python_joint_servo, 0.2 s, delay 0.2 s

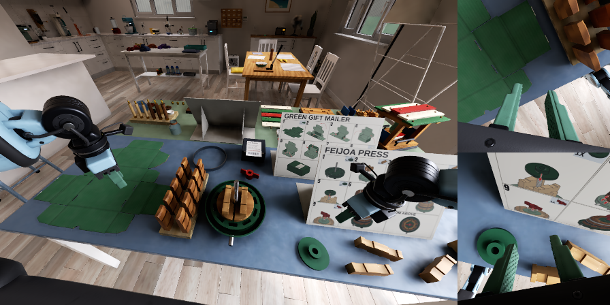R joints 135 64 -127 119 -94 65 27, 438 -320 135, 10 4 -99, 45 -89 0, 42. L joints 126 73 -99 118 -86 90 2, 423 366 223, 1 -1 -100, -67 -74 0, 31. Torso joints 430. Base. Camera 183 10 587, 73 9 -67, 12 -99 0
right.servo_j([2.352, 1.118, -2.212, 2.085, -1.641, 1.131, 0.470])
right.gripper.move(0.042)
left.servo_j([2.204, 1.271, -1.735, 2.054, -1.501, 1.563, 0.038])
left.gripper.move(0.031)
torso.move(0.430)
base.move(0.000, 0.000, 0.000)

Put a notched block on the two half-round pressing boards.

right.servo_j([2.301, 1.409, -2.146, 1.978, -1.566, 1.168, -0.456])
left.servo_j([2.202, 1.270, -1.736, 2.051, -1.499, 1.567, 0.035])
